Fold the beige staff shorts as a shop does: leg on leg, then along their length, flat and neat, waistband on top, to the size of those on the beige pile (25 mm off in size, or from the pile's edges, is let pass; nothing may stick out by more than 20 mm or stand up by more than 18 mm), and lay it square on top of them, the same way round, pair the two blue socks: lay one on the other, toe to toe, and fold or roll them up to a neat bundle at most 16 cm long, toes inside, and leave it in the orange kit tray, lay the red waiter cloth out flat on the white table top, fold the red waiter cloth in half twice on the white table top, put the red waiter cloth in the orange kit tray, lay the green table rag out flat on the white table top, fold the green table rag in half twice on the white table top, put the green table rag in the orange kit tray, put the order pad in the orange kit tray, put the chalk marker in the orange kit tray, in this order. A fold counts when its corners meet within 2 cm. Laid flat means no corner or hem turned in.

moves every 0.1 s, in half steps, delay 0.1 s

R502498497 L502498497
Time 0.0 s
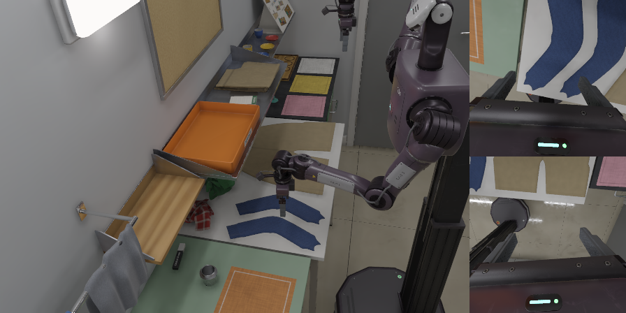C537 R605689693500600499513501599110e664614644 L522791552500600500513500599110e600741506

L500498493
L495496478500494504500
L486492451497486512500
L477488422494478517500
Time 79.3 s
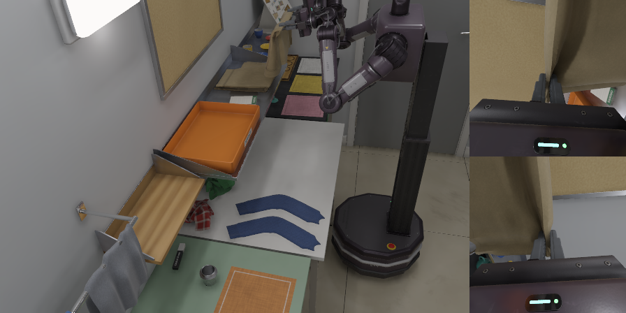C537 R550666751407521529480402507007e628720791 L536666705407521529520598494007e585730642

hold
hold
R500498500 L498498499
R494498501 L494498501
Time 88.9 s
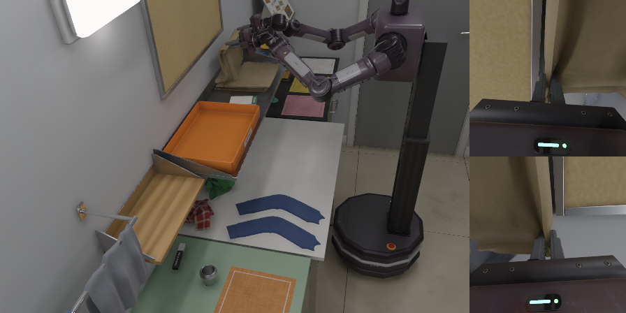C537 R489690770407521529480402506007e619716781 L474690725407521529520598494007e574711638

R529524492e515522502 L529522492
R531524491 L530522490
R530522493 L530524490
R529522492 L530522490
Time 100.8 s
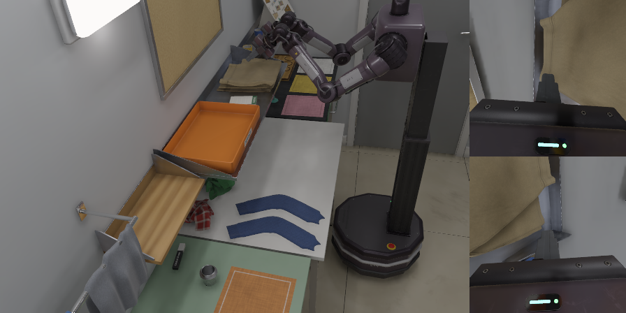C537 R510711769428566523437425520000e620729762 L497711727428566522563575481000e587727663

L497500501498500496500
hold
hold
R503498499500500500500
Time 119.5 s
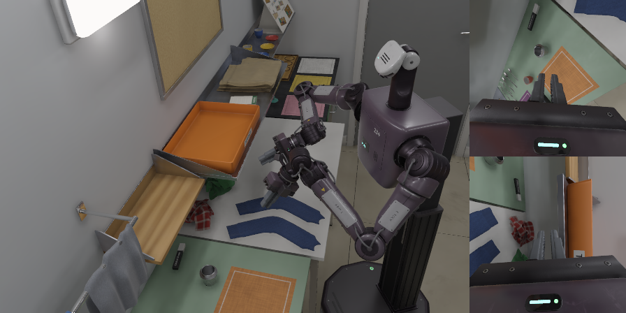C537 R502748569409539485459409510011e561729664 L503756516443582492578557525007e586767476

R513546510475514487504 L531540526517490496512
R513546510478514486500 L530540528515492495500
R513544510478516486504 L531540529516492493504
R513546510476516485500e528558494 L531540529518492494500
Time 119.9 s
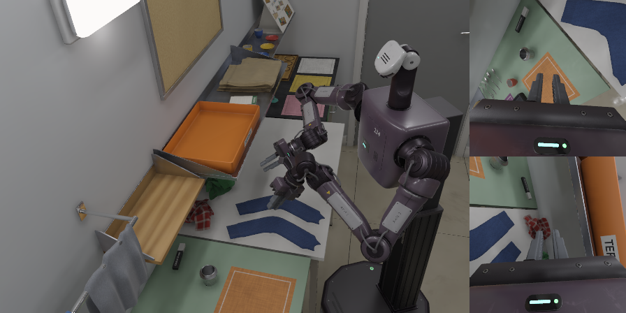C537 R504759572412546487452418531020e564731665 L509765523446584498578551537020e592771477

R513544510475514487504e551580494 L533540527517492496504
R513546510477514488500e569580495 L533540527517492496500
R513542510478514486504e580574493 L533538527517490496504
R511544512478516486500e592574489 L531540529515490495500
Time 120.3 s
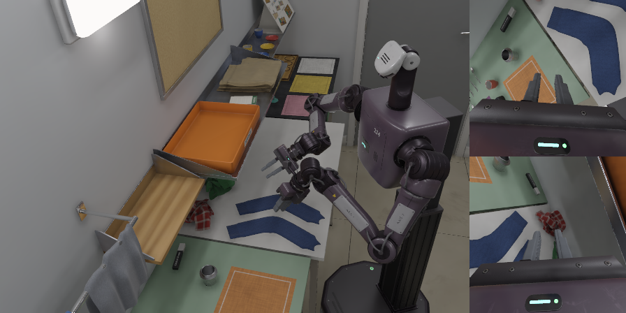C537 R506769575416553487449431551028e573745664 L516775529449586506577542549028e599776479

R509544512478516486500e594568481 L531540529516492493500
R502544515479518485500 L537538532514492492500
R497542520481522486505 L541536537510492492505
R495542520483524485500 L542538538508492491500
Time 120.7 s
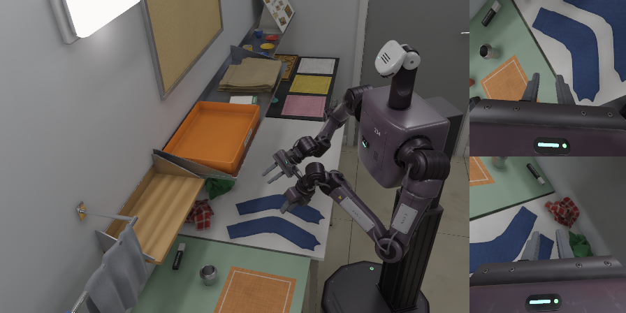C537 R506779578421560488450447568033e594760659 L523783536453587512575533558033e606779481

R490542520483522485503 L544540539507492488500
R492542521482522484500 L544538539507494488500
R495540520482522484500 L544536539509494489505
R494540517482522484500 L546538540509492489500e513506513
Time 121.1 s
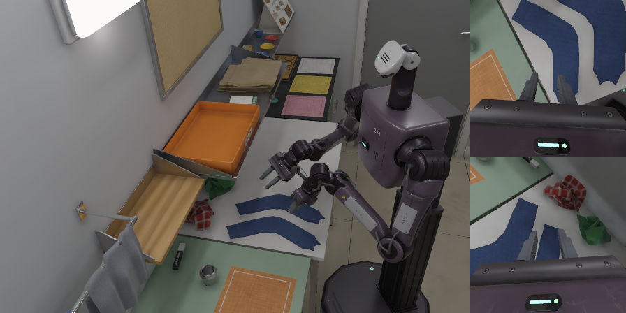C537 R504788583427568493457463583036e607771647 L532792545460590514574523564038e609779482

R494542517482522484505 L544538539509492489503
R493542519482522484500 L543536541509492489500
R493542519483524485503 L543536541509492489500
R493540519484524483500 L544538539507492488500
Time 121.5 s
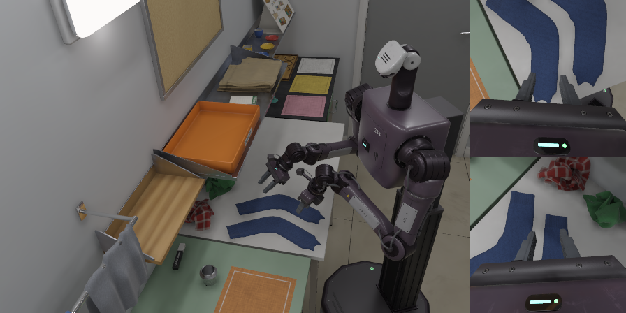C537 R502798588435576494469481593044e617779628 L542801554466592518571512570041e613781485

R493540519482522484503 L545536542507492488505
R494542517482522484500 L543536541508492491500
R495538516483520485500 L542534535508494491500
R496522510489512491500 L526520523
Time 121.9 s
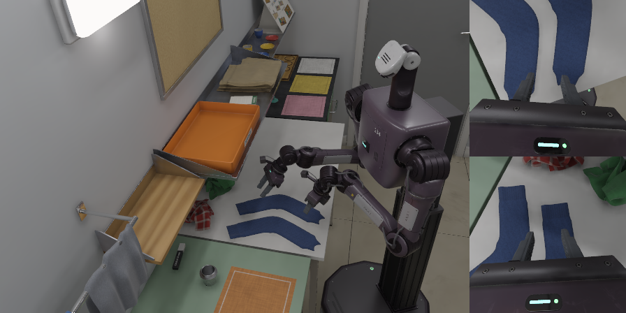C537 R501808592444583494484497599047e619782611 L551809563473594521567503574046e619782490

hold
hold
hold
hold
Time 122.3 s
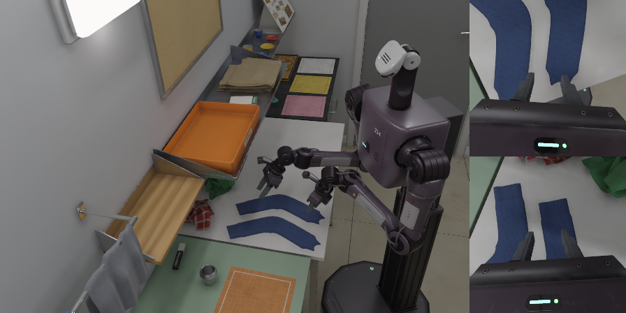C537 R500810592446584493487500599047e618782605 L553811565474594522567501575046e621783492

hold
R502496501
hold
L503500499
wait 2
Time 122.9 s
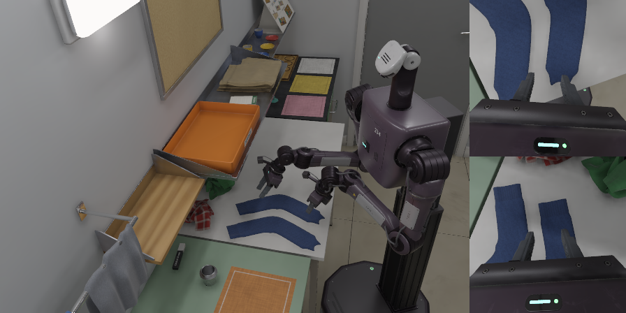C537 R500809593446584493487500599047e618782605 L553811565474594522567500575046e621783492

hold
R480514502501498498500 L506514509498500496500
R457530504502494497500 L510530518496502495500
R447538505500494496500 L510538522494504494500
R447536505500494496500 L510538522493504493500
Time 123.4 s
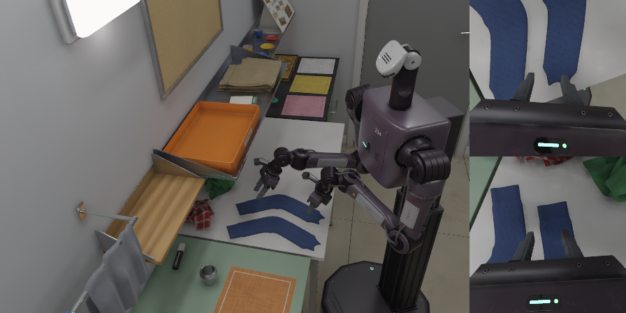C537 R495813593447585492485500599047e613783602 L554814567476595521567500574046e622783494

R451534503500492496500 L511534523495502492500
R456534503502492497500 L511534521496502495500
R465532504 L509532515497502498500
R475528503 L508528510
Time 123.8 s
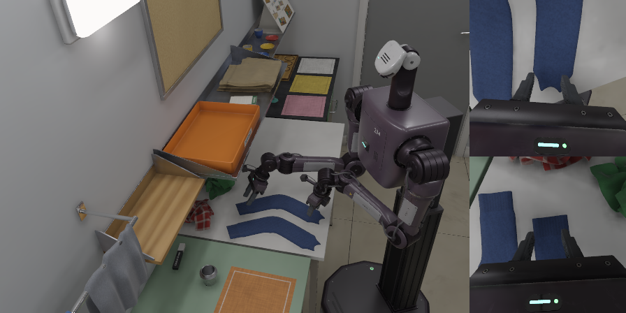C537 R484821594451587490479500598047e601783598 L555823572482597517569500573046e622783500

R481526500500500500500 L506526506
R483526501 L506524506
R490520501 L502518504
R498512499 L502512501
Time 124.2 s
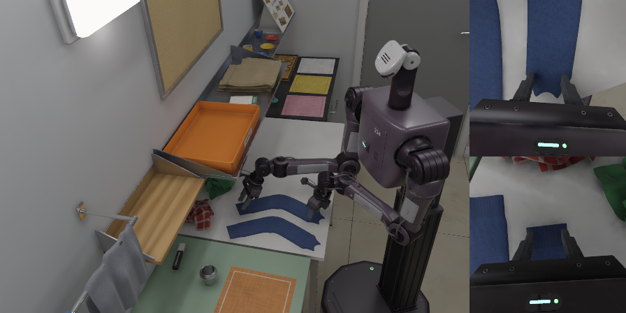C537 R478828595452587490479500598047e596782599 L556829574482597516569500572046e626783503

R501508498 L503510499
R504508498 L502510497
R503508499 L501508498
R503508499 L503508499
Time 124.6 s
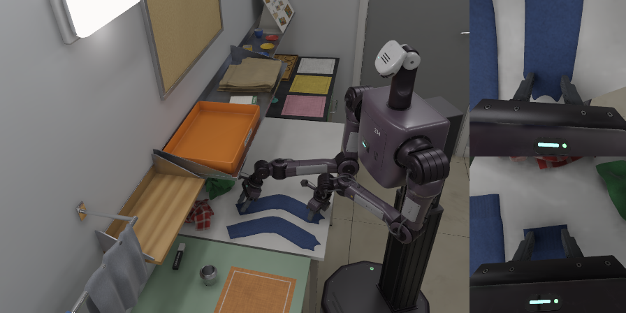C537 R478831595451587490479500598047e595782599 L556832575482597516569500572046e628783505

R501504498
hold
hold
R501502498500500500492 L502508497499500497493
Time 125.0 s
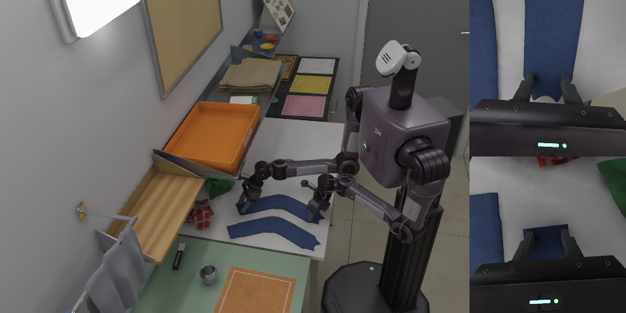C537 R478832595451587490479500598047e595782599 L556832575482597517569500572046e628783505

hold
L504508498500500500500
L504508498500500500504
hold
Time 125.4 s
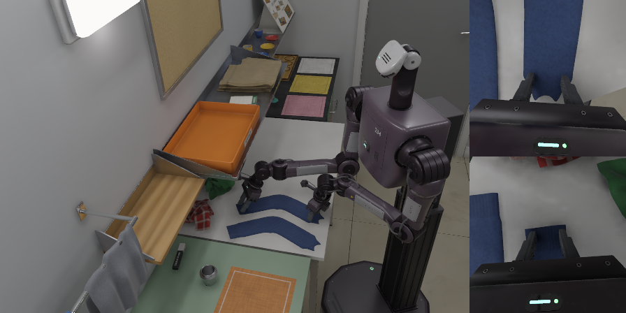C537 R478832595451587490479500598039e595782599 L556832575482597517569500572044e628783505

hold
R503502499500500500494 L503508499498500499494
hold
L502506497500500500493
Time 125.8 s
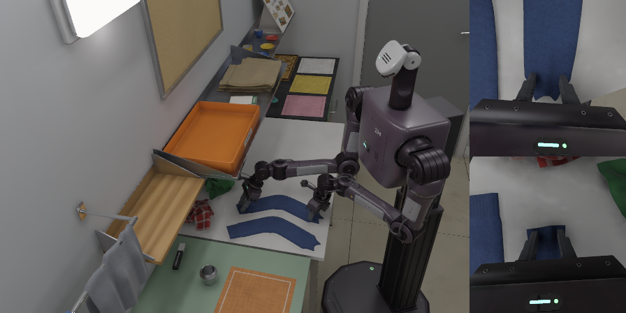C537 R478832595451586489479500598033e595782599 L556832575482597516569500572040e628783505

L504506498500500500504
hold
hold
R503502499501500498494 L504508498501500498493
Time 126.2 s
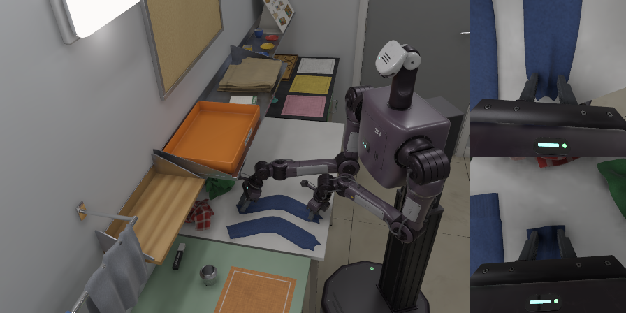C537 R478832595451586489479500598033e595782599 L556832575482597517569500572033e628783505

hold
hold
hold
L504506498498500499500
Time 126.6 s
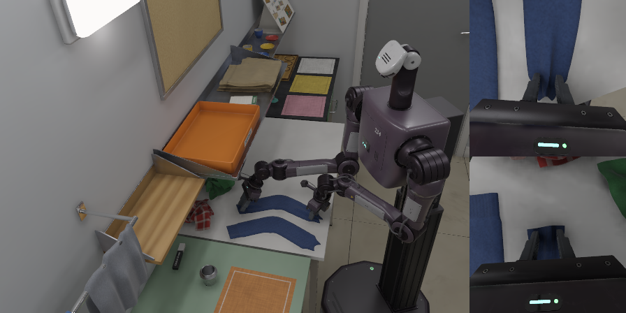C537 R478832595451587490479500598027e595782599 L556832575482597517569500572026e629783506

hold
hold
R503502499500500500493 L504506498500500500494
hold
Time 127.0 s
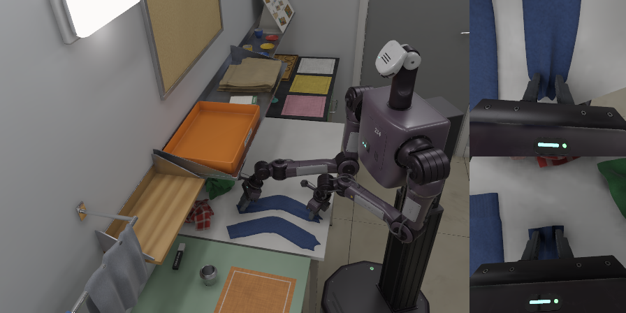C537 R478832595451587490479500598021e595782599 L556832575482597517569500572026e628783505

hold
hold
hold
hold
R503502499500500500494 L502506497498500499493
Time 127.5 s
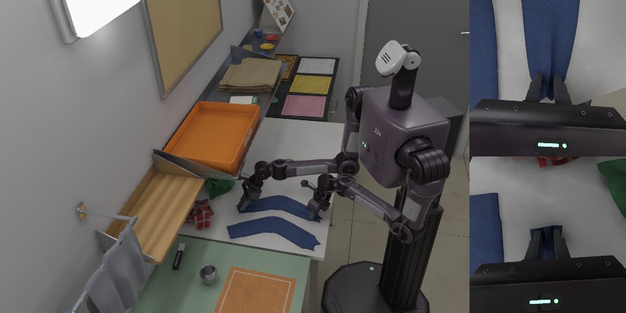C537 R478832595451587490479500598020e595782599 L556832575482597517569500572020e628783505

hold
R503502499500500500494
L503506499
hold
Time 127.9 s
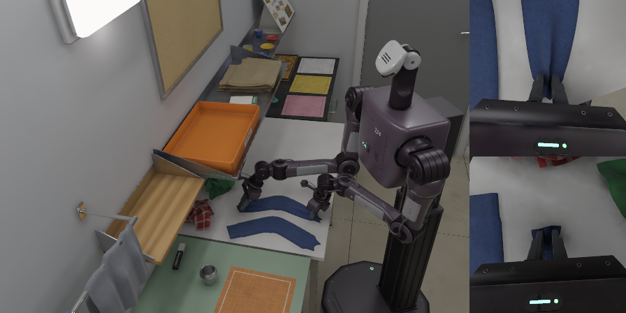C537 R478832595451586489479500598014e595782599 L556832575482597516569501572013e628783505

hold
R503502499501500498493 L504506498501500498493
R503502499501500498493 L504506498501500498493
R501502498500500500495 L503506499500500500493
hold
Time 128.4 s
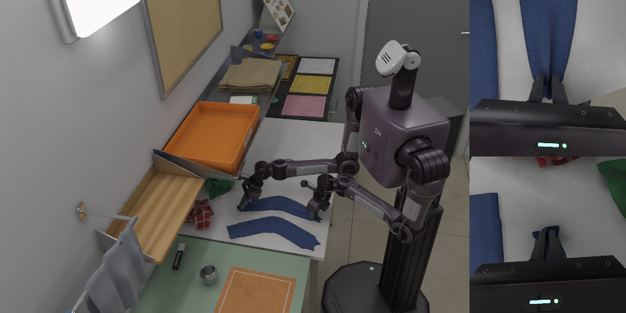C537 R478832595451587490479500598005e595782599 L556832575483597517569500572013e628783506

hold
hold
hold
hold
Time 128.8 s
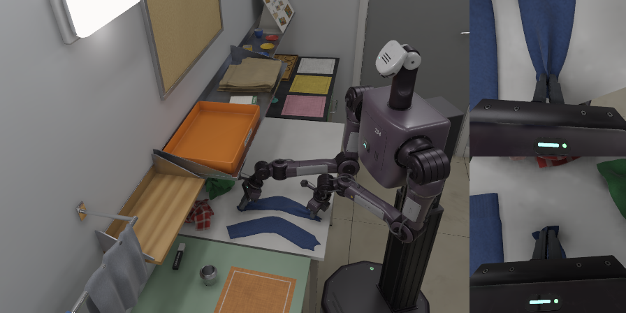C537 R478832595451586490479500598003e595782599 L556832575482597517569500572004e628783505

hold
hold
hold
hold
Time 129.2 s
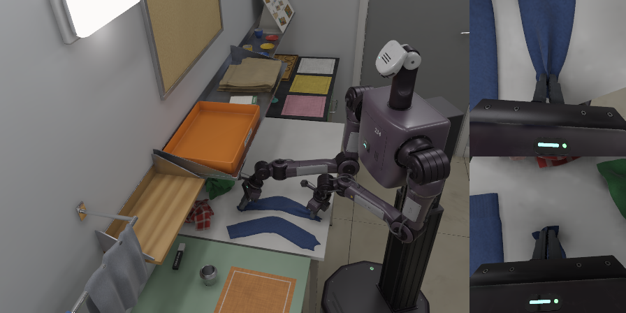C537 R478832595451586490479500598003e595782599 L556832575482597517569500572004e628783505

hold
hold
hold
hold
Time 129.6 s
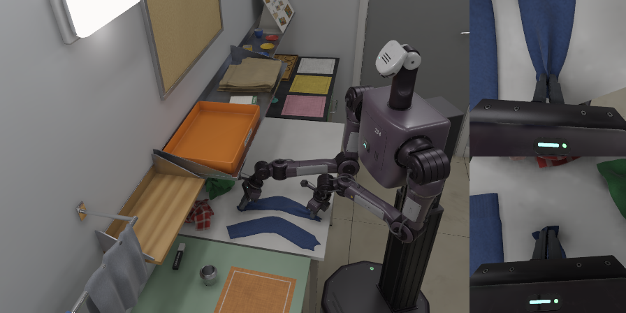C537 R478832595451586490479500598003e595782599 L556832575482597517569500572004e628783505

hold
hold
hold
hold
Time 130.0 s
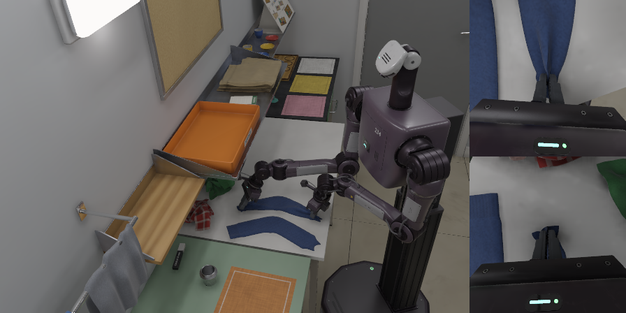C537 R478832595451586490479500598003e595782599 L556832575482597517569500572004e628783505

hold
hold
hold
hold
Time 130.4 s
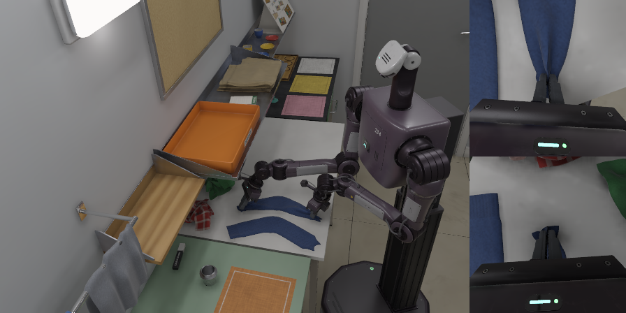C537 R478832595451586490479500598003e595782599 L556832575482597517569500572004e628783505

hold
hold
hold
hold
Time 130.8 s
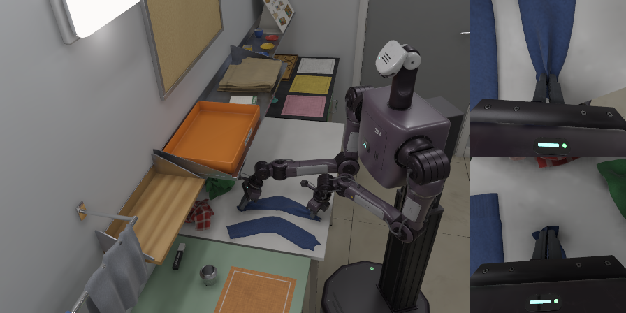C537 R478832595451586490479500598003e595782599 L556832575482597517569500572004e628783505

hold
hold
hold
hold
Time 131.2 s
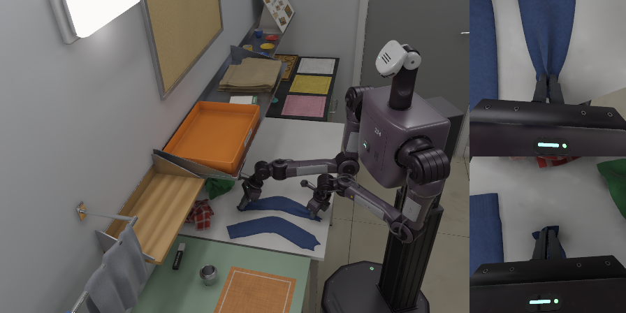C537 R478832595451586490479500598003e595782599 L556832575482597517569500572004e628783505

hold
hold
hold
hold
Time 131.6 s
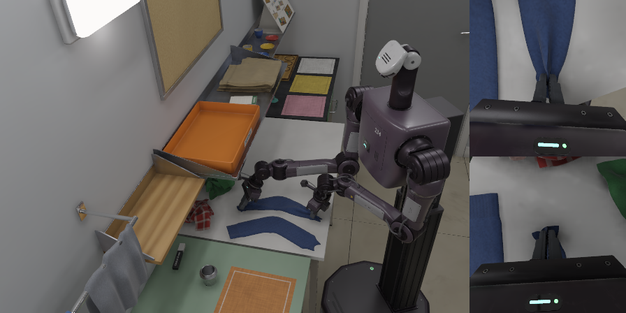C537 R478832595451586490479500598003e595782599 L556832575482597517569500572004e628783505

hold
hold
hold
hold
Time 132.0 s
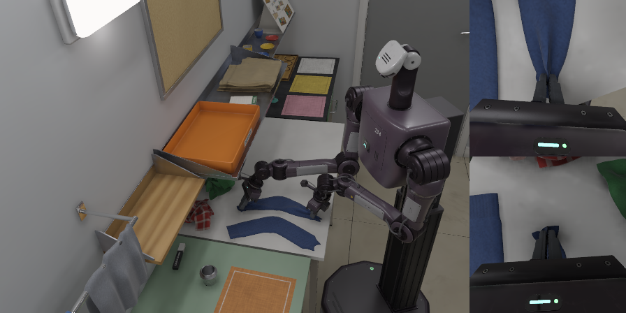C537 R478832595451586490479500598003e595782599 L556832575482597517569500572004e628783505

hold
hold
hold
hold
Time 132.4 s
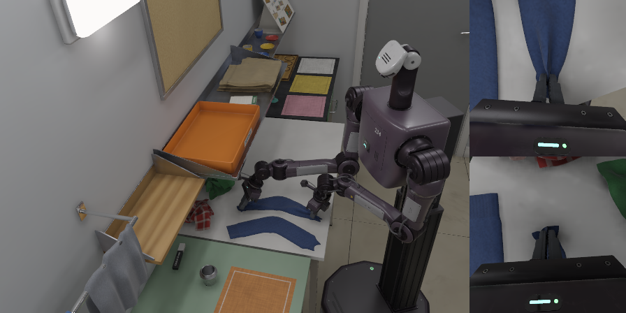C537 R478832595451586490479500598003e595782599 L556832575482597517569500572004e628783505

hold
hold
hold
hold
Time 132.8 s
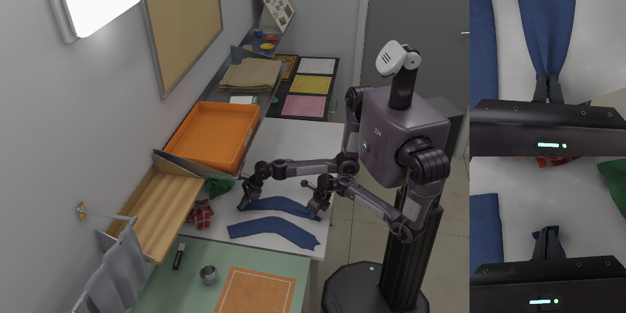C537 R478832595451586490479500598003e595782599 L556832575482597517569500572004e628783505

hold
hold
hold
hold
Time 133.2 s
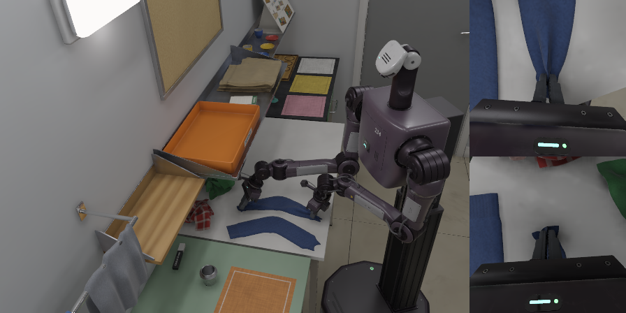C537 R478832595451586490479500598003e595782599 L556832575482597517569500572004e628783505

hold
hold
hold
hold
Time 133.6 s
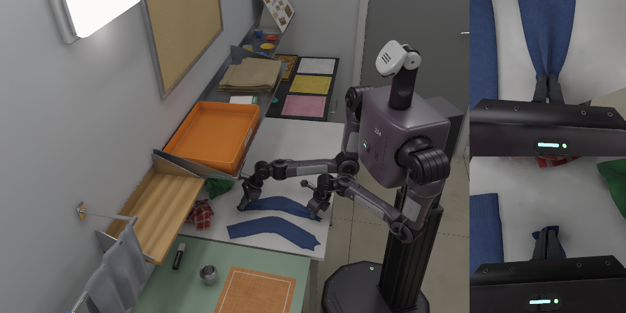C537 R478832595451586490479500598003e595782599 L556832575482597517569500572004e628783505

R502486497 L503490495502500501500
R501470494499500502500 L503474492504500505500
R501460494500500504500 L500462493506500506500
R503460492499500506500 L500462493504500505500
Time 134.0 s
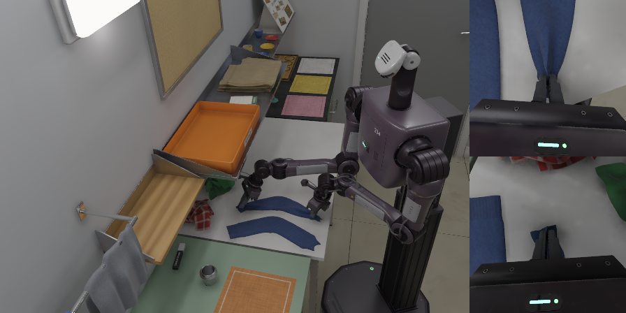C537 R477829594451586489479500598003e595782599 L556830574481596518569500572004e628783504

R500464488499500506500 L499466490504500505500
R497470486500500504500 L498470485506500506500
R498472485500500504500 L497470482506500506500
R499470483500500504500 L497472482506500506500
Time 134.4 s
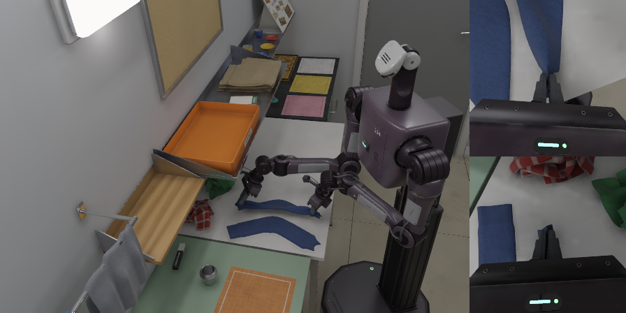C537 R477821592447584489479500598003e596782598 L555822572477595522569500572004e628783500

R497470482500500504500 L497472482506500506500
R497474482500500504500 L497474482504500505500
R496482476 L496484476
R492494471 L493494470
